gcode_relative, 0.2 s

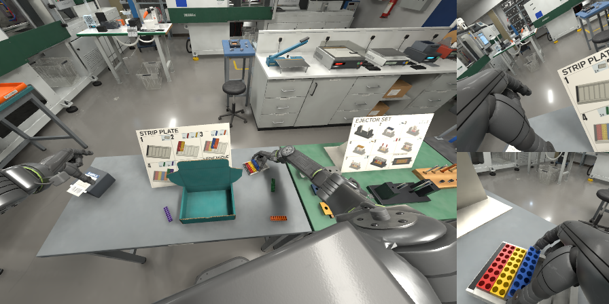R 544 -334 29, -3 55 -84, 100 6 0, 48, tips 12 -4 105, 13 77 106, 6 37 53, -8 35 47, -18 35 42. L 497 275 355, 29 -22 -93, -96 -7 -29, 59, tips 13 10 103, 13 -86 105, 5 -36 62, -9 -34 56, -18 -33 50. Base. Head -19 50. Camera 126 -25 726, 61 -21 -77, -33 -95 0

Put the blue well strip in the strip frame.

T1 G91 G1 X0.1 Y0.3 Z-3.8 A0.0 B0.0 C0.0 S32.8
T2 G91 G1 X0.0 Y0.0 Z0.0 A0.0 B0.0 C0.0 S58.6
